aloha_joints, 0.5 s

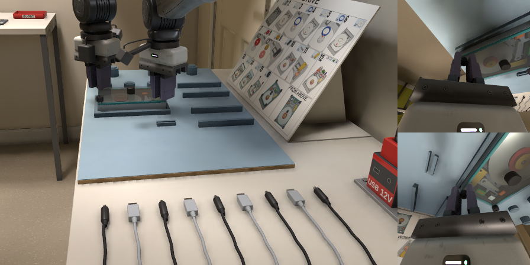R joints 23 6 -120 84 18 -68 -121, 59 21 57, 0 0 -100, -82 57 0, 14. L joints -52 4 -31 90 -30 -46 110, -97 80 57, 0 0 -100, 91 -42 0, 15. Torso joints 672. Base. Camera 144 -859 347, 0 92 -40, 100 2 3
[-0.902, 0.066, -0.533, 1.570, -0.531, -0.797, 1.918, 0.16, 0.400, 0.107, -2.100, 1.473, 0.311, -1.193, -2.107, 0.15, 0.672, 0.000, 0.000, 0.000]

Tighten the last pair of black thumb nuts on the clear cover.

[-0.683, 0.304, -0.942, 1.570, -0.468, -0.975, 1.214, 0.00, 0.147, 0.195, -1.729, 1.471, 0.119, -1.259, -1.321, 0.01, 0.672, 0.000, 0.000, 0.000]
